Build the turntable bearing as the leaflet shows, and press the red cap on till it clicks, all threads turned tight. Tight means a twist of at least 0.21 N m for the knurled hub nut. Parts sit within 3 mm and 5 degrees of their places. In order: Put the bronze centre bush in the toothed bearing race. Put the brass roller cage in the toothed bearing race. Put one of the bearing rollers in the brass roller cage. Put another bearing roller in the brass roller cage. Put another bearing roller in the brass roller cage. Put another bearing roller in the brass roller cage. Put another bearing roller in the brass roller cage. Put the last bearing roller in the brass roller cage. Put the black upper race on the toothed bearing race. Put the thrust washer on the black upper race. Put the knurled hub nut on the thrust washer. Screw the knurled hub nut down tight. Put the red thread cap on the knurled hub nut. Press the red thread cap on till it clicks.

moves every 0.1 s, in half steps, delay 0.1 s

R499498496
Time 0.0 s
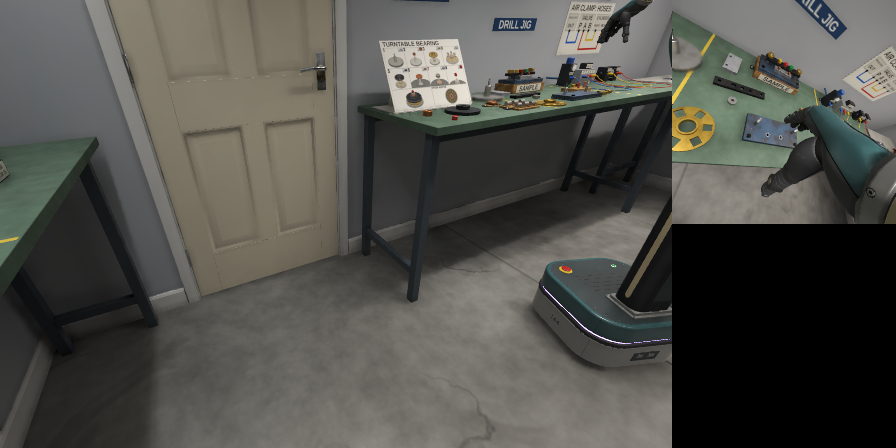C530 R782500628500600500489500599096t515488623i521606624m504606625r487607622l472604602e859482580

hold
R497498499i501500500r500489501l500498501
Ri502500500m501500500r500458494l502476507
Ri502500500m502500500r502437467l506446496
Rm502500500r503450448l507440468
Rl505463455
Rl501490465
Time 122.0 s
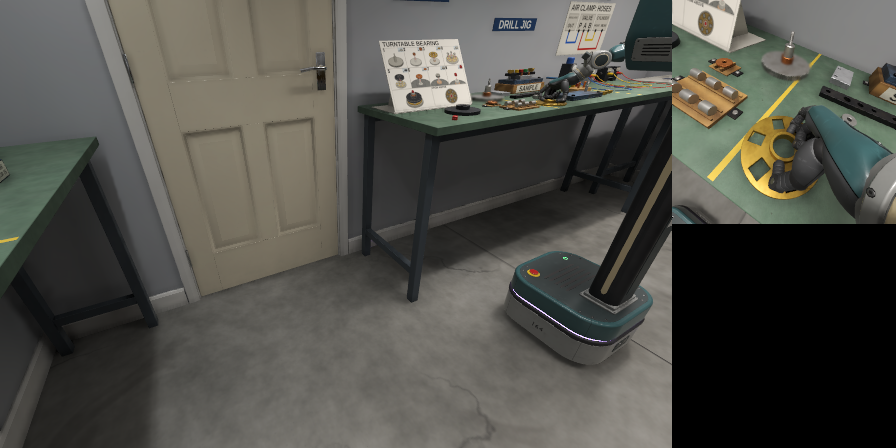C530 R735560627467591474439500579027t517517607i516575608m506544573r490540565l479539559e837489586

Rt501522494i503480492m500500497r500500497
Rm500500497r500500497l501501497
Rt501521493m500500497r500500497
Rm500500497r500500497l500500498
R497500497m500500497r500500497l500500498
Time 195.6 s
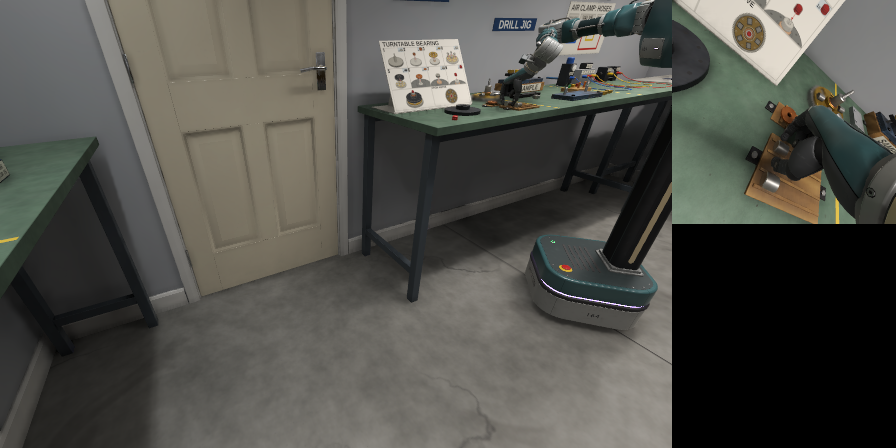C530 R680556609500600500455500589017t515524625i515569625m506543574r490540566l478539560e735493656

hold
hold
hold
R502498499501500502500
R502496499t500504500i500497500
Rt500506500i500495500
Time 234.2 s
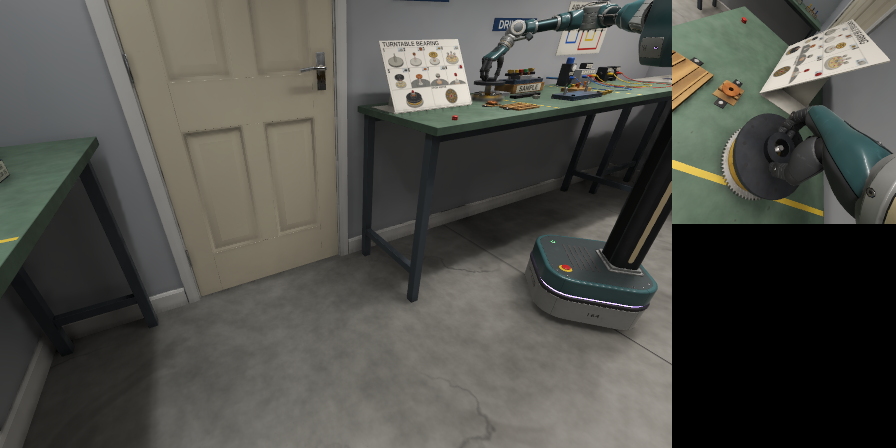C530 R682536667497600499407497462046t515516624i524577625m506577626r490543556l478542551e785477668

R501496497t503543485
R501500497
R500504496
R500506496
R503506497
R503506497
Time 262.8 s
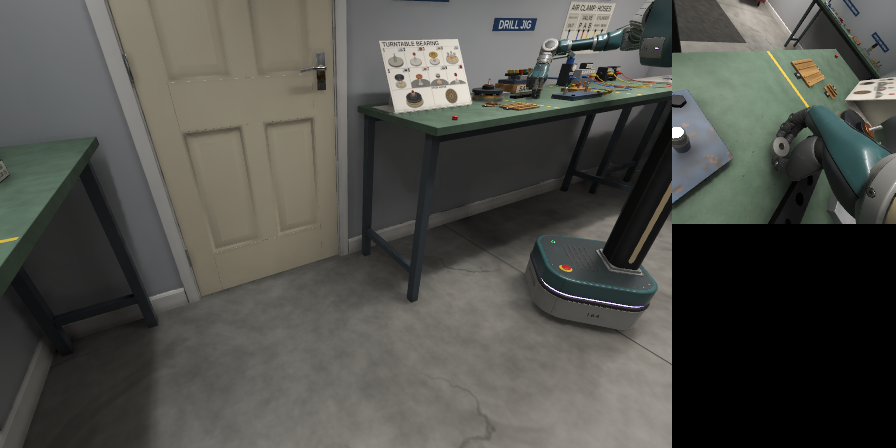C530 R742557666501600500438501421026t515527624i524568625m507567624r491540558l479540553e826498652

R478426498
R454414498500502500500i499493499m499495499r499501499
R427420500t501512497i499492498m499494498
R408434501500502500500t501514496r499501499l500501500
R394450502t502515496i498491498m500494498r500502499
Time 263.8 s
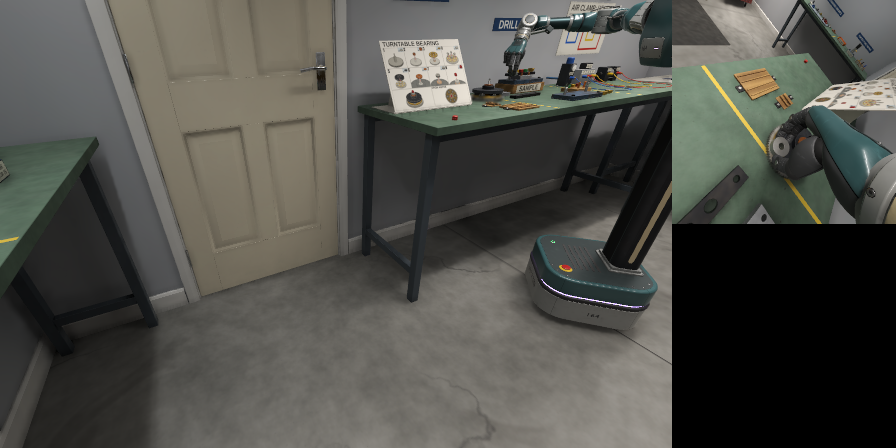C530 R705530667500600500436500424025t515528624i523568625m506566624r490543556l478542551e796480666

R398470502e399454504
R412482499
R440498499501502502500
R470512499
R493512498
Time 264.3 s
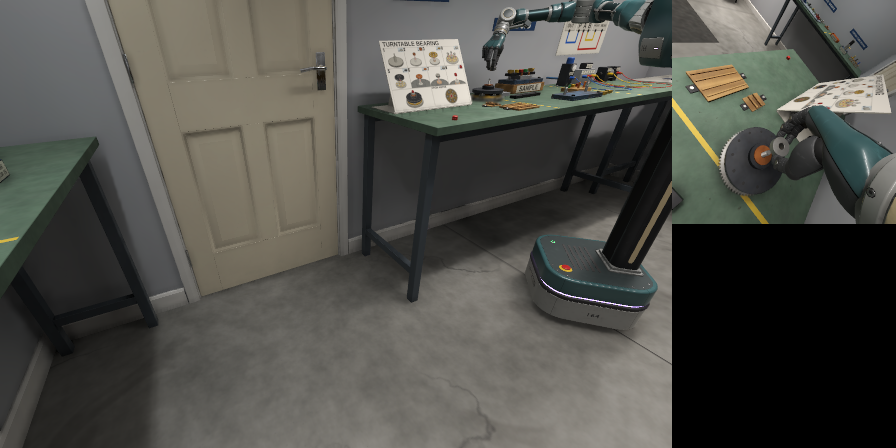C530 R681525668500600500434500425025t515528624i523568625m506566624r490543556l478542551e773470667

hold
hold
Rt501515496i499490497m500493498
hold
R501498497
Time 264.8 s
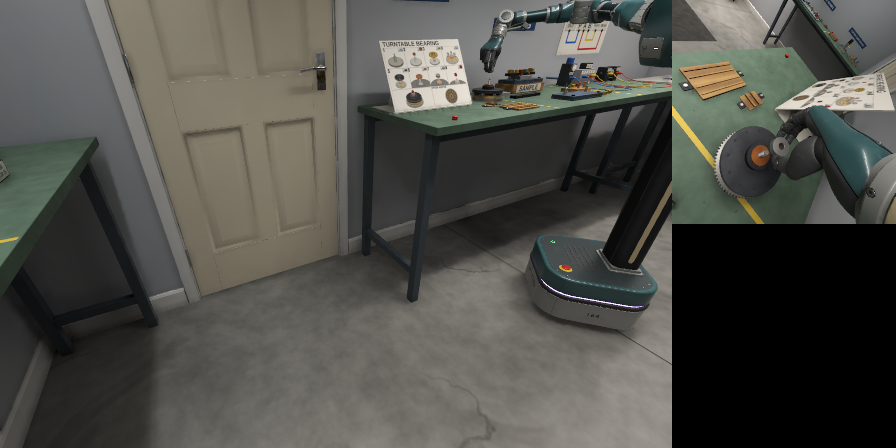C530 R680527668499600500434499425025t515528624i523568625m506566624r490543556l478542551e772471667

hold
R502498495
hold
hold
hold
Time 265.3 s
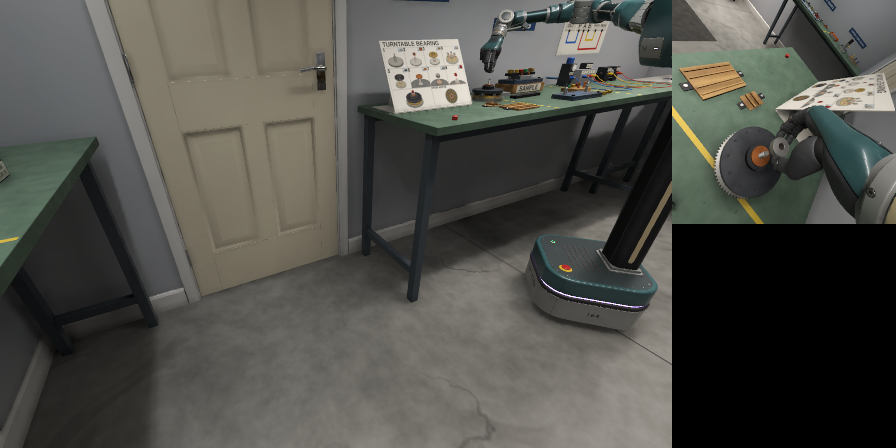C530 R680527668499600500434499425024t515527624i524568625m506566624r490543556l478542551e772471667

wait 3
R504500499
R506502500
R508506499
R510508498
R507508497
R506508498
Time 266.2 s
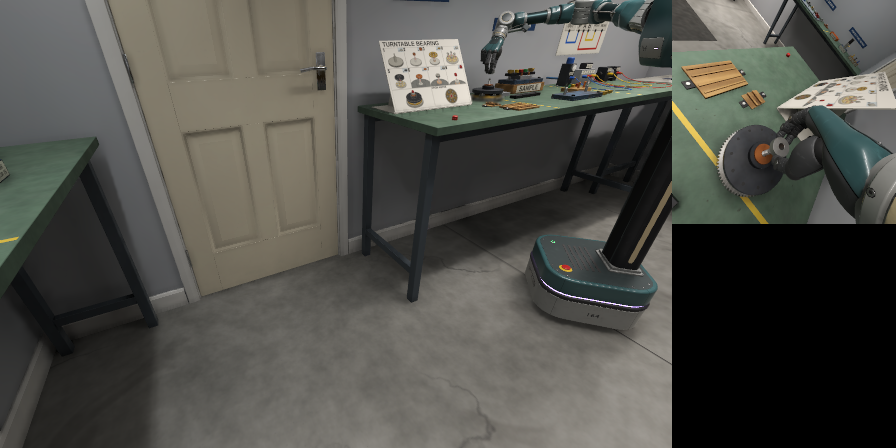C530 R681528668499600500434499425024t515527624i524568625m506566624r490543556l478542551e773471667

R505508496
R503510497
R501510497
R501508497
R501506497
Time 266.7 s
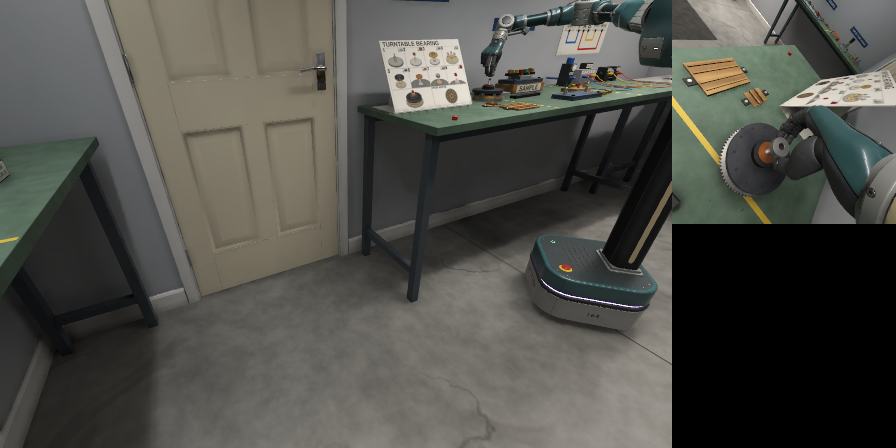C530 R682531668499600500434499425024t515527624i524568625m506566624r490543556l478542551e773472667

R503504497
R501502497
R501502497
R501502497
R503504497
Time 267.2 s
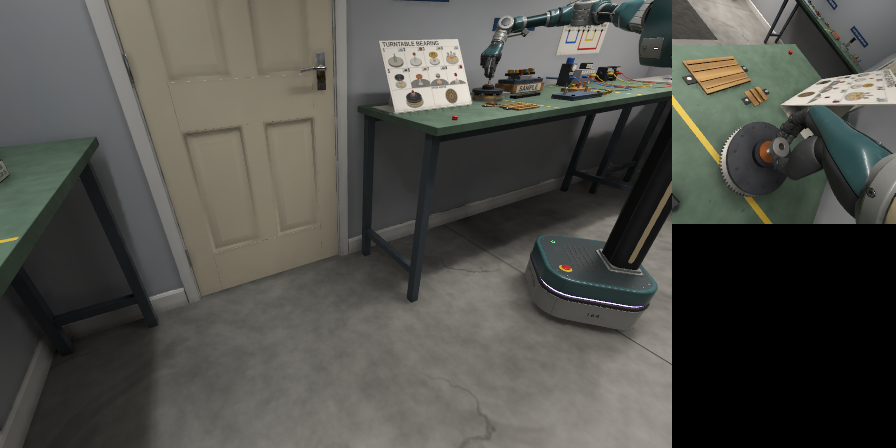C530 R682533668499600500434499425024t515527624i524568625m506566624r490543556l478542551e773473668

R503504497
R501504497
R501506497
R501508497
R503508497
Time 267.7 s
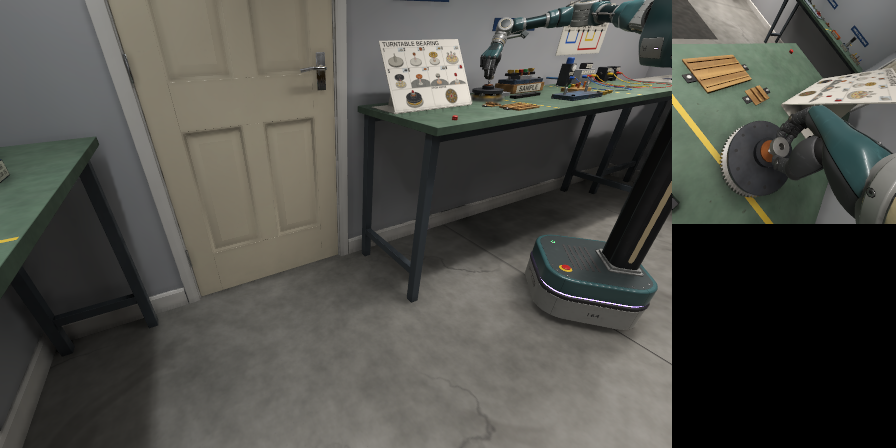C530 R682534668499600500434499425024t515527624i524568625m506566625r490543556l478542551e773473668

R501508497
R501508497
R501510497
R503510497
R503508497
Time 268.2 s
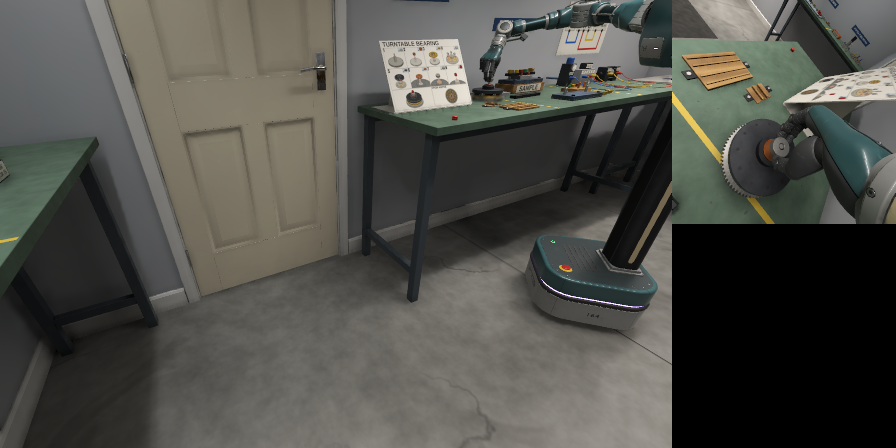C530 R682537668499600500434499425024t515527624i524568625m506566625r490543556l478542551e773474668

R503508497
R503510497
R501498497
hold
hold
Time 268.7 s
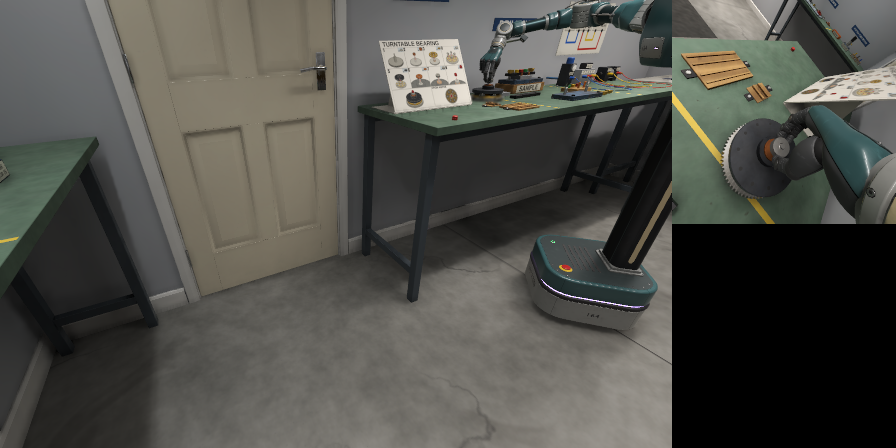C530 R681538668499600500434499425024t515527624i524567625m506566624r490543556l478542551e773475668

hold
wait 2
R503500497502536499500
R505500496501574497500t501514496
R505500496502590499500
R503500497500586500500
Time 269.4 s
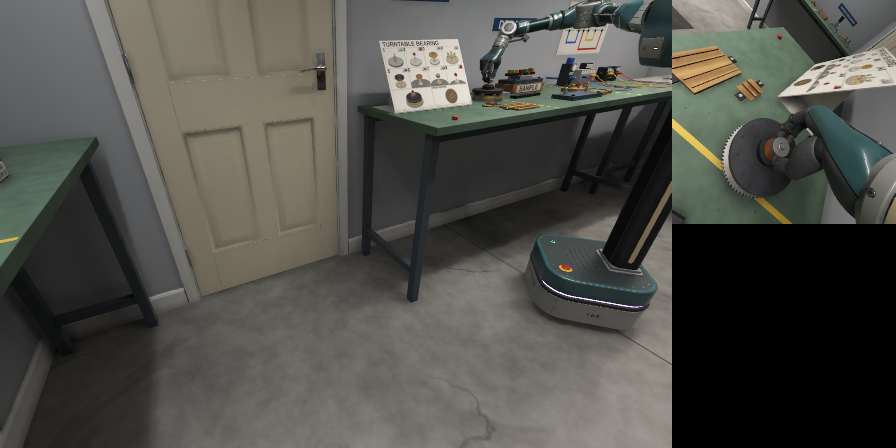C530 R682538668500600500418501443024t514527624i524567625m506566625r490543556l478542551e779475668

R502500495500580500500
R502500495500578500500
R502500495502576499500e515512501
R502500495502578499500t504513497
R503500497503582501500e488510502
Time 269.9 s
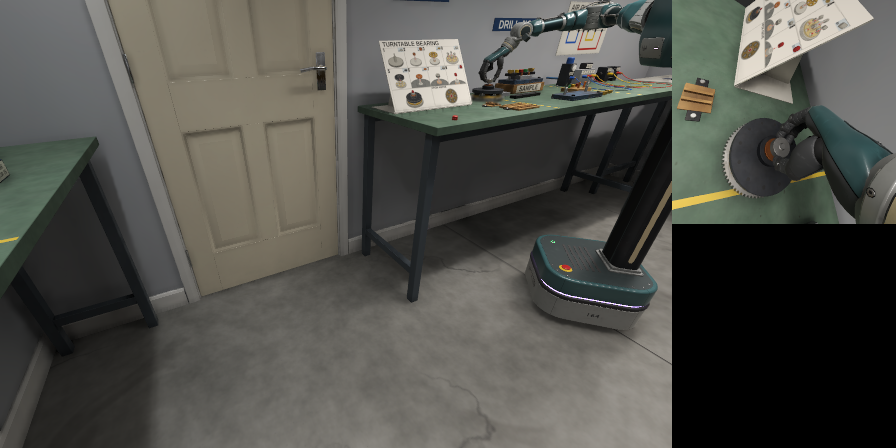C530 R682538668501600500400501510024t513527624i524567625m506566625r490543556l478542551e787477667

R501500497503588501500e472508504
R501500497501596502500
R500500496500606500500
R499498496500614500500
R499500496502618499500
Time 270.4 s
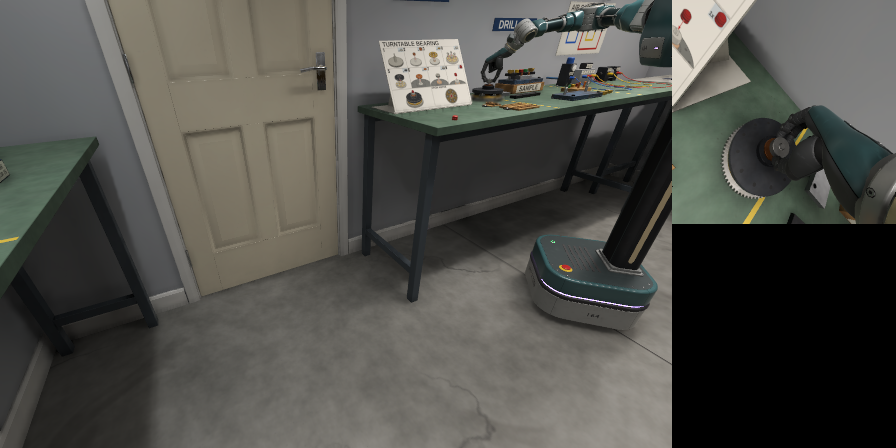C530 R682538668500600500437500578024t515527624i524567625m506565624r490543556l478542551e779478668

R499500496502614499500t502511498i499493499m500495498e394484485
R500498496502578499500t501505499i500498499m500499499
R501498497501528497500t501500500i500501500m500501500
R501500497499466498500t502499500i500502500m500501500
R502500499499416498500t502498500i500502500m500501500
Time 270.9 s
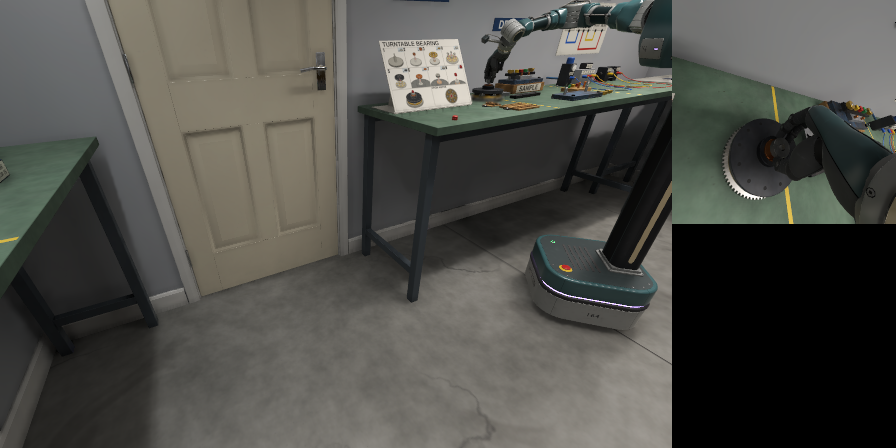C530 R682538667500600500507500600026t513526624i524567625m506567624r490543556l478542551e759475666

R504498499500388500500t501498500i500503500m500502500e601510513
R504496499500382500500t500497500i500504500m500504500
R501498497500388500500t500497500i500502500
R501500497500396500500i500501500m500503500r500498504l501498502
R501500497498404501500i500501500r500499503l500499503
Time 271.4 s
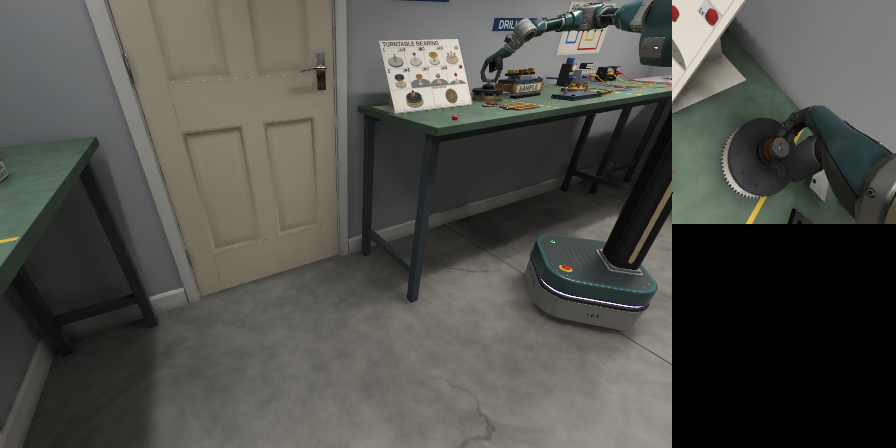C530 R682538667501600500428501569034t514522624i524572625m506571625r490543556l478542551e781478668

R501498497498412501500m500502500r500498507l501498505
R501498497499418503500m500501501r500499505l500499504
R499498498499420503500r500500504
R500498500498420501500r500500502l500500502
R499498498500420500500t501500500r500500502
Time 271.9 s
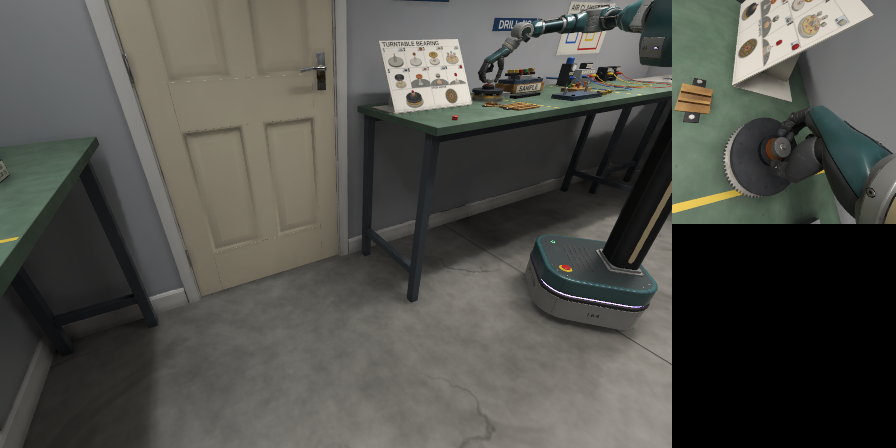C530 R682538667501600500400501500037t514521624i524573625m506573625r490541563l478540557e788480668

R500498496500414500500t501505500i500496501m500495500r500499502l501499502
R502498495500406500500t500510500i500490501
R500496496499422503500t500505500i500495500m500494500
R500498496499492503500t500504500m501499500l500500501
R504498499500562500500t500505499i499496499m500498499
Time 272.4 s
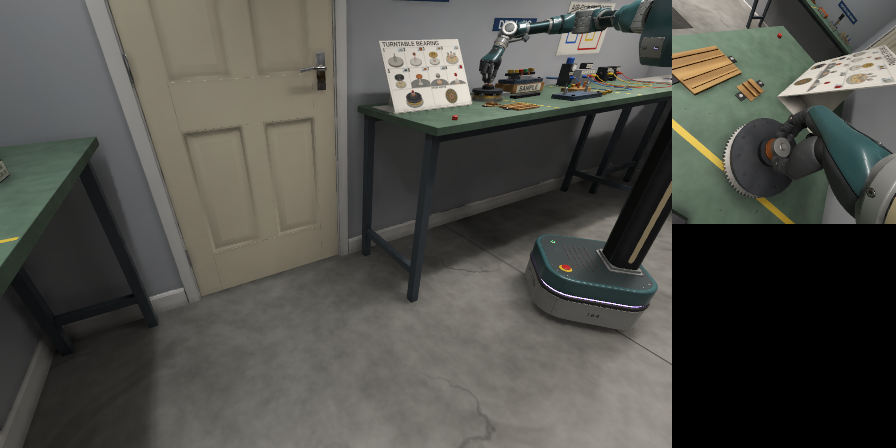C530 R682538668500600500425500433027t515526625i524567626m506568626r490540566l479539559e776481668

R506498498502590499500t500512497i499493499m500496498r500501498l500501498
R503498497503588501500t502515496i498490498m500492497r500500497
R501500497503584501500i498489497m500491497r500500497l501500497
R501498497501582502500r500500497l501501498
R501498497500582500500r500500497l501501498
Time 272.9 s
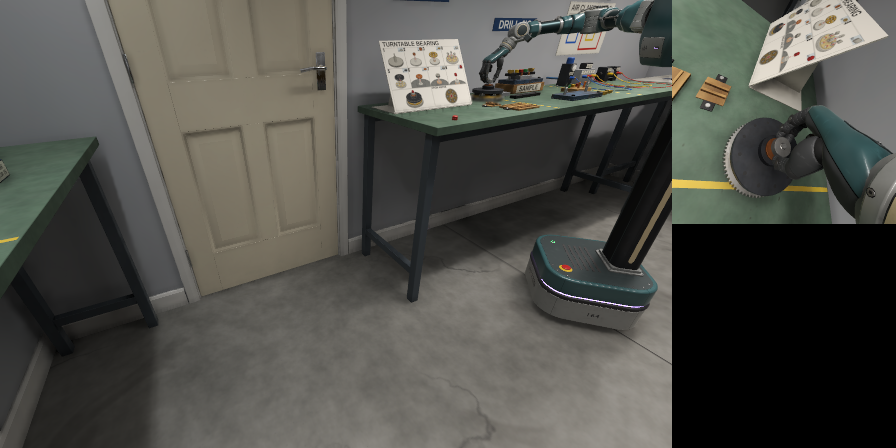C530 R682539667501600500400501491025t514528624i524567626m506568625r490540563l479540557e787481668

R501498497500584500500r500500497l500500498
R499498498501590502500r500500497l500500498
R500498500503598501500
R500498500503606501500t502514496r500501497l500501498
R499498498500612500500t501512497i499492498m500494498l500501498e409474496
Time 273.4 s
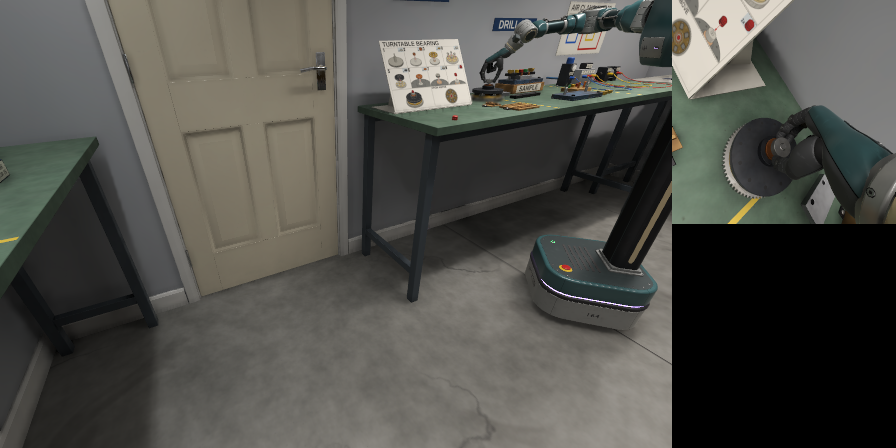C530 R682539667500600500422500562025t515527624i524567626m506567625r491540559l479540554e783481668

R501498497500618500500t501513496
R501496497502618499500r499501499l500500499e392470485
R501498497502586499500t501506499i499497499m500498499
Rt501500500i500501500m499500500r500500501l500500501
R504496499500476500500t501499500m500501500
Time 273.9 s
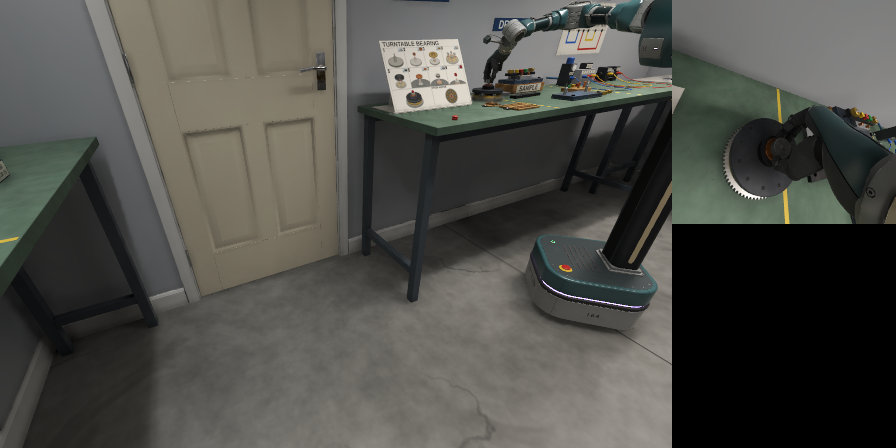C530 R681539667500600500503500600025t514526624i524566626m507567625r490542557l478541552e760476666

R504496499500424500500t501499500i500502500m500502500
R504498499500394500500t500499500i500503500m500502500e599508514
R504500499499384498500t500497500i500504500m500504500
R501500497499384498500t500495500i500505500m500504500r500499503l500500502
R501500497500392500500t500497500r500499504l500500503
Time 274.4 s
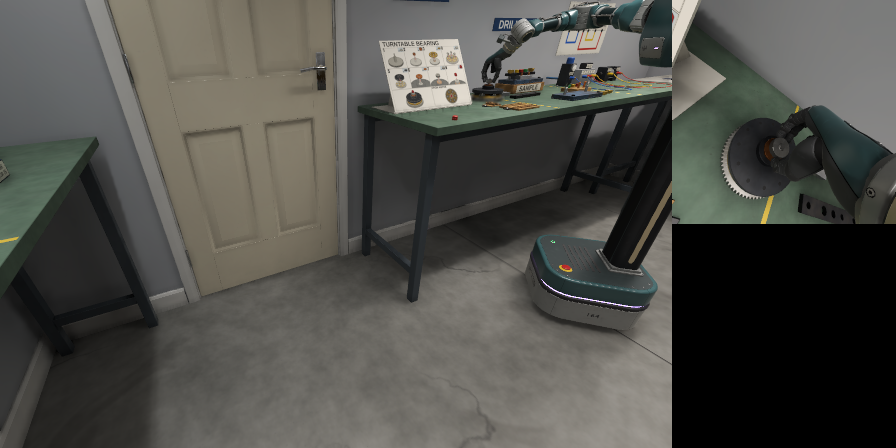C530 R682538668501600500447500585032t515523624i524570626m506570625r490541558l478541553e775477668

R500498496499400503500i499502500l501498505
R501498497498410501500r500500502l501498503
R499498498498416501500r500500502l500500502
R499498498499420503500r500500502l500500502
R499498498499420503500r500500502
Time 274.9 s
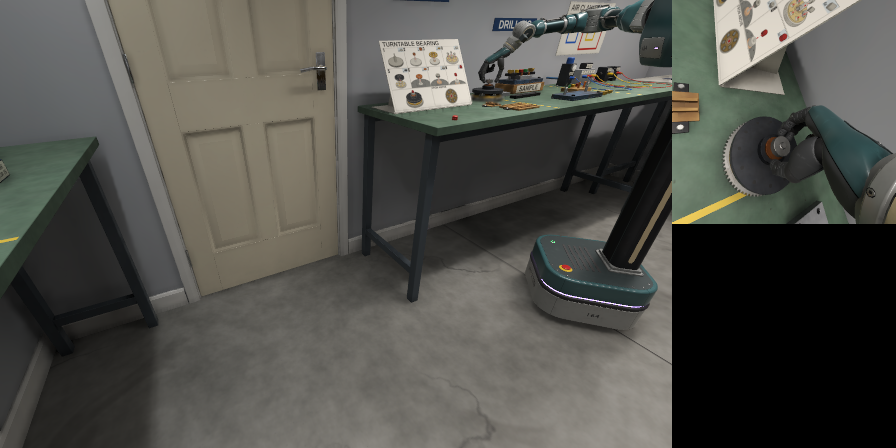C530 R682539667502600500401502516038t515520624i523573626m506573625r490540563l479540558e788480668

R501498497498420501500r500500502e475496501
R501496497500416500500t500505500i500495500m500495500r500500502
R501496497501408502500t500510500i500494500
R500498496499414503500t500505500i500494500m500495500
R500500496498476501500t500504500i500499500m500499500
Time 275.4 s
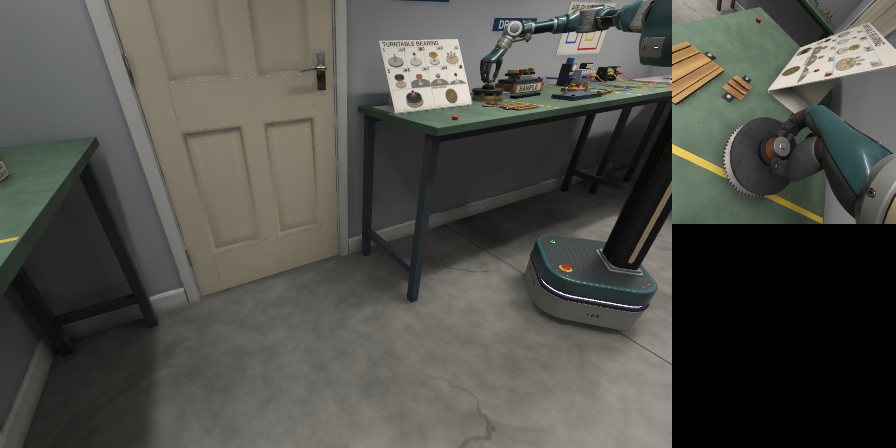C530 R682538668501600501416501446030t515525624i523570626m506570626r490540566l479539559e780480668

R503500497500550500500t500503499i500497499m500498499
R505498496502588499500t501511497i500495498m500496498r500500498l500500498
R502498495503590501500t502515496i499492498m500493498r500500497
R499498498501584502500t502514496i499491498m500491497l501500497
R499496498501582502500r500500497
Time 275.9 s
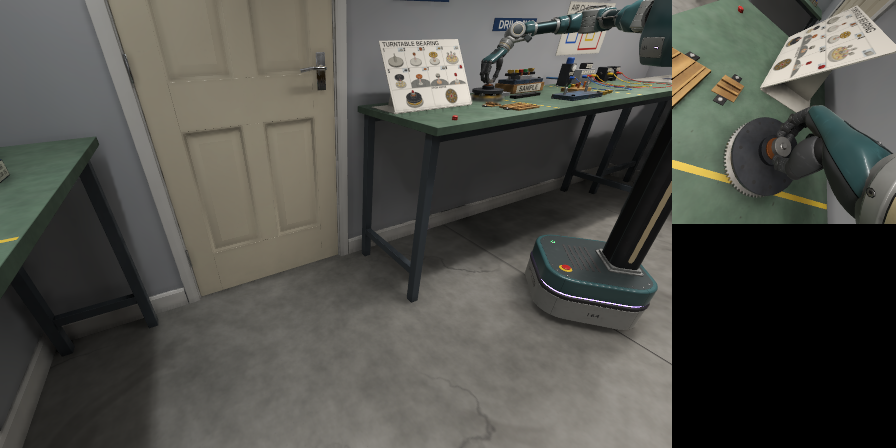C530 R682539668501600500404501474025t514528624i524568625m506569625r491540564l479539558e785480668

R501496497501582502500r500500497l501501498
R501496497501584502500t502514496l500500498
R499496498501590502500m499492497r500500497l500500498
R499496498503596501500e456490502
R499496498502604499500r499501497l500501498
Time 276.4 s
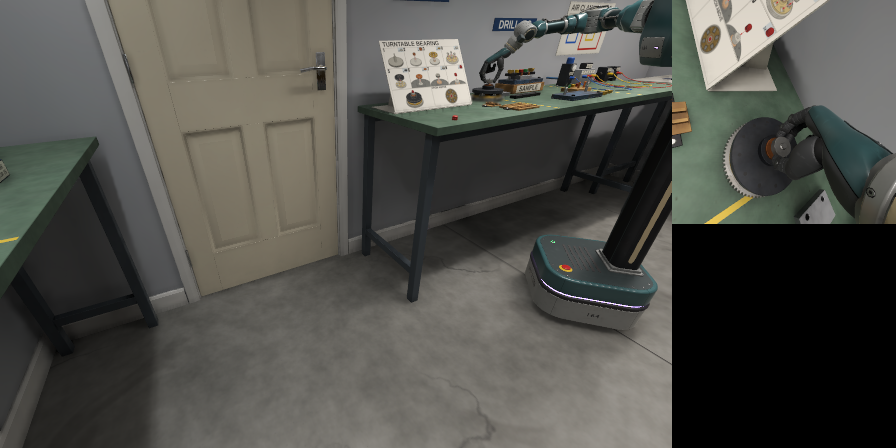C530 R682539667500600500411501545025t515528624i524568625m507568625r491540560l479540554e786481668

R499496498500612500500
R499496498501616502500e402486494
R499496498501618502500r500501499l500501498e390480486
R501496497502594499500
R501496497502552499500
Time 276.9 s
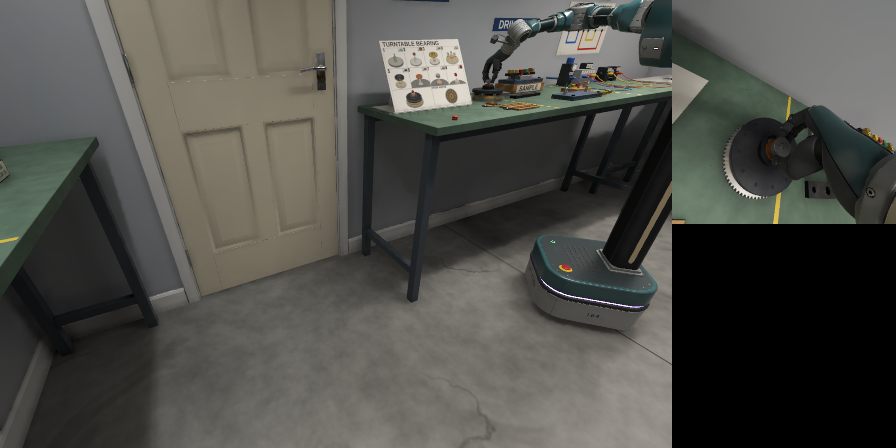C530 R682539667500600500486500599025t515527624i524567625m506567625r490541557l478541552e765477667

Rt503515496r500501499
hold
R502496499
Rt501508498i499497499m500497499
R502496499500498500500t499500500i500499500m500501500
R502496499500474500500t500499500i500501500
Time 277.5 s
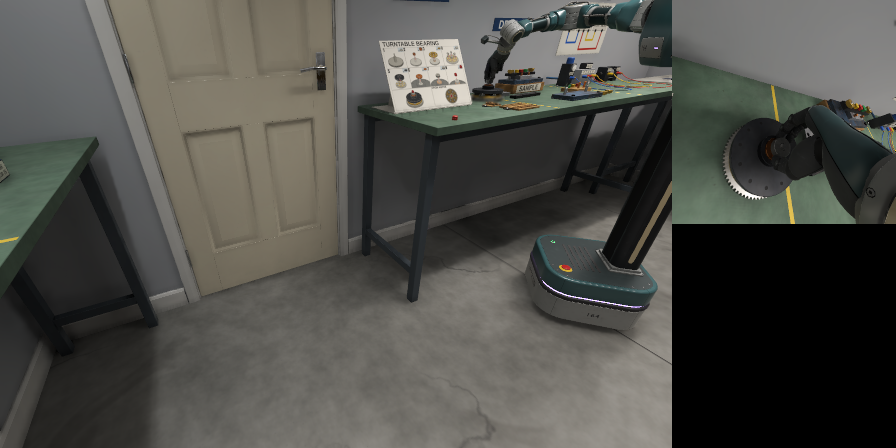C530 R682539667500600501508499600025t515527624i524567625m506567625r490542556l478542551e758476666

R502498499499432498500t500499500i500502500m500502500
R504498499499398498500t500499500i500503500m500502500e597504514
R504500499500382500500t499498500i500503500m500503500
R503500497498384501500t499496500i500504500m500504500r500498503l500499503
R501500497500392500500r500498506
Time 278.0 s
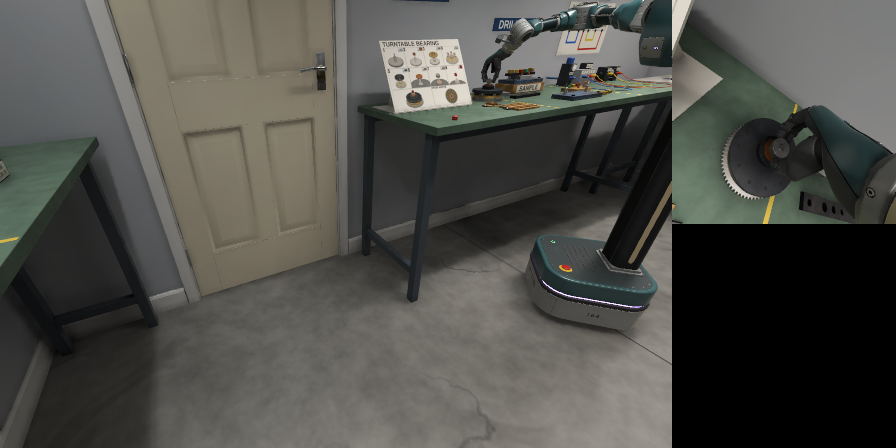C530 R682539668501600500441500581032t515523624i524570625m506570625r490542556l478542551e779478668

R500500496500398500500t500498500r500499505l501498506
R500500496498408501500r500500503l500499504
R501498497498416501500r500500502l500500503
R501498497498420501500r500500502l500500502
R501498497499420503500r500500502
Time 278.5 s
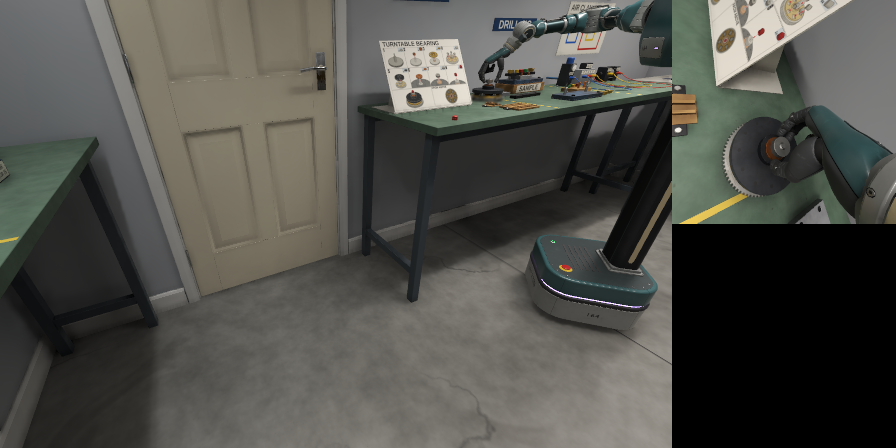C530 R682539668502600500402501519038t515520624i524573625m506573625r490540562l478540557e788480668

R501498497499420503500r500500502e478496500
R501498497500418500500t500504500i499496500m500497500r500500502l501499502
R499496496500410500500t500509500i499495500m500492500r500500502
R500498496498406501500t500505500i500495500m500491500
R500498496499460503500t500505500i500499500m500501500
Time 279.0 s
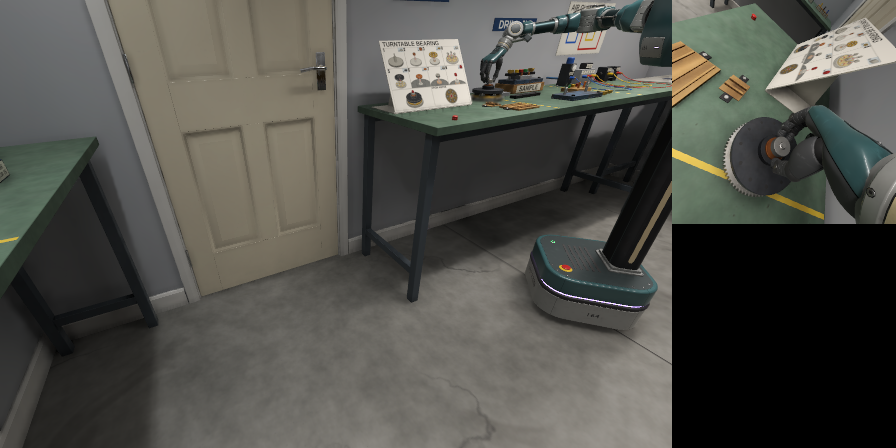C530 R682539668501600501414501450031t515524624i524570626m506570625r490540566l479539560e781480668

R502500495501538502500t500502499i500498499m500500499
R505498496502584499500t501509498i499496499m500497499r500500498l500501498
R505498496500590500500t502514496i499493498m500493498r500500497l501500497
R499498498501586502500t502515496i499492498m500491497l501500497
R499498498503584501500i499492498m500491497r500500497l501500497
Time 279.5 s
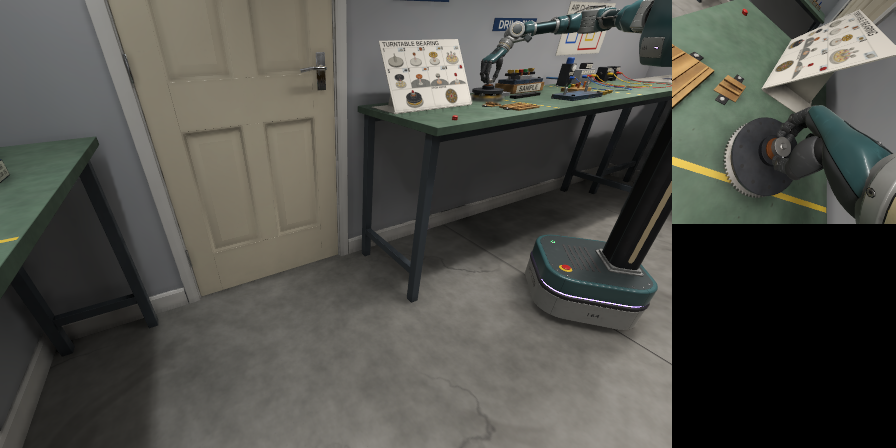C530 R682539668501600500404501471026t514528624i524569625m506569625r490540564l479539558e785480668

R501498497503582501500r500500497
R499498498500582500500t501512497r500500497l500500498
R499498498501588502500t502514496r500500497l500500498
R499496498501594502500t501513497l500500498
R499496498501602502500t501510498i499495499m500494498r500501497l500501498e441488501
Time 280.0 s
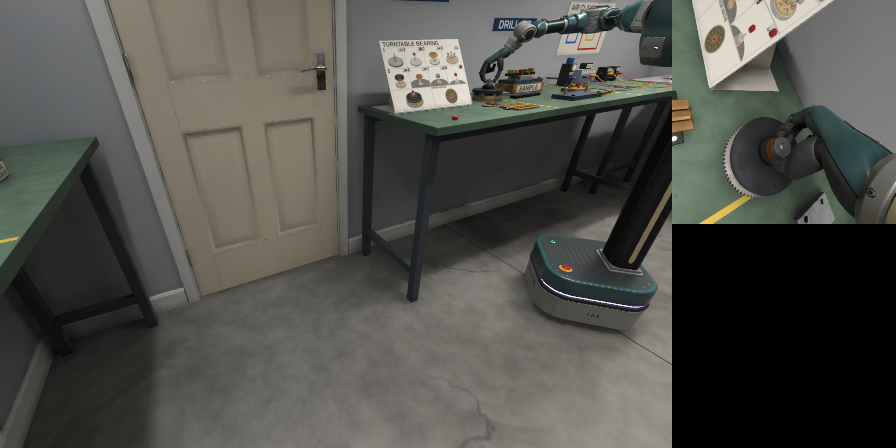C530 R682539667501600500409501542025t515528624i524568625m506568625r491540560l479539555e786481668

R500498500501610502500t501509498l500501498
R500496500503616501500t501511497
R501498497500618500500t501513497i499495499r499501499l500501499e391484488
R501498497500602500500t501508498i499497499m500497499
R501498497502558499500t501501500i500499500m500499500r500500501l500500501
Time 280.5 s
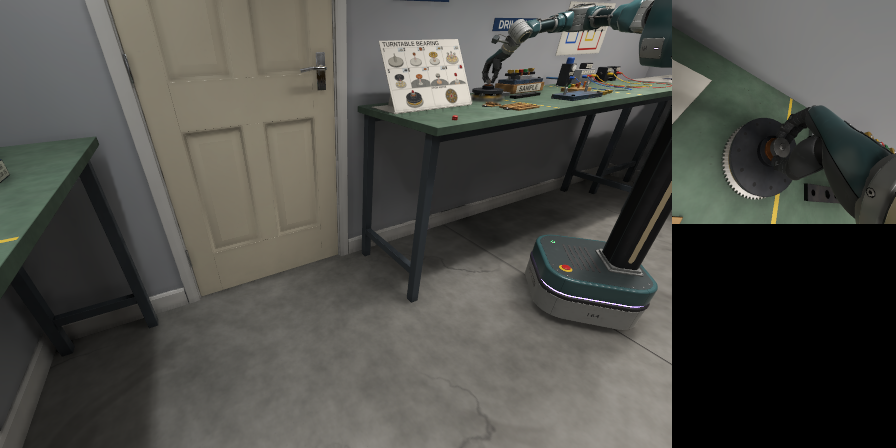C530 R682539667500600500482500598025t514526624i524567625m506566625r490541557l479540552e766478667

R501498497499504498500t501499500i500501500m500501500r501499501l500499501
R502498499499444498500t501499500i500502500m500502500
R502498499499404498500t501498500i500503500m500503500e591502515
R504498499500384500500t500498500i500504500m500503500
R503500497498384501500t500496500i500504500m500504500r500500502l501500502
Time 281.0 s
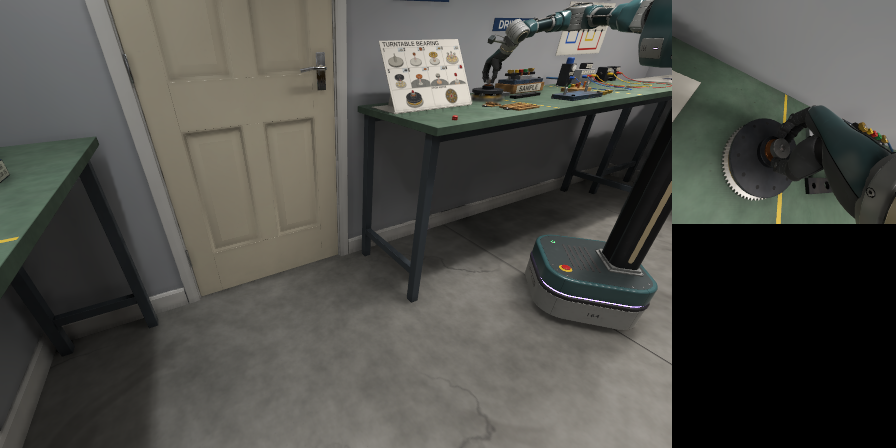C530 R682539668501600500473500596031t515523625i524569625m506569625r491540558l478540553e768477667

R503500497500390500500r499500504l500500502
R500500496500396500500t500498500r499499503l500499505
R499498496498406501500m500501500r499501504
R499498498498414501500r500501504l500500504
R502498499499418503500
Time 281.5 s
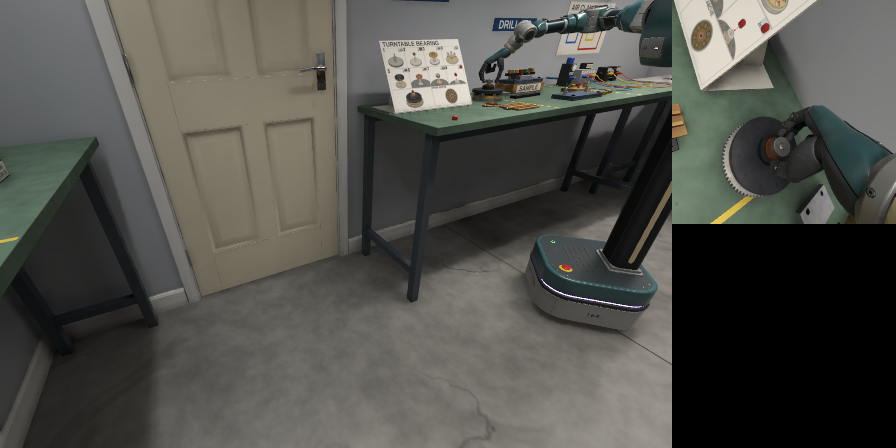C530 R682539667502600501407501536038t514520625i524573625m506573625r490540562l478539557e786480668

R501498497499420503500r500500502
R501498497498422501500e481496501
R499498498498420501500t501503500i500499500m500498500
R499498498500412500500t501509500i500493500m500492500r500500501
R500498496501406502500t500506500i500490500m500490500
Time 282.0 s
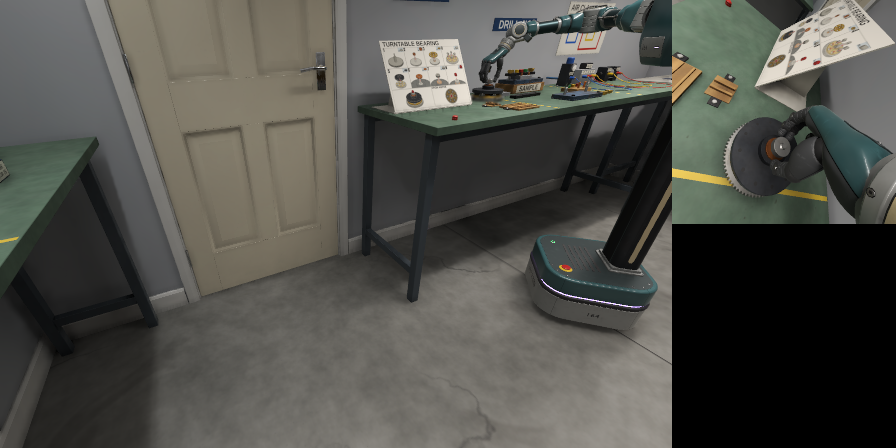C530 R682539668501600500406501467037t515520625i524573625m506573625r490541565l478539559e784480668

R500496496499444503500t500505500i500496500m500495500
R503498497500518500500t500501500i499500500m500499500
R506498498502574499500t500509498i499499500m500499499r500500499l501500499
R505498496501590502500t501515496i499495499m500495498r500500497l501500497
R503500497501588502500t502516496i499492498m500491497
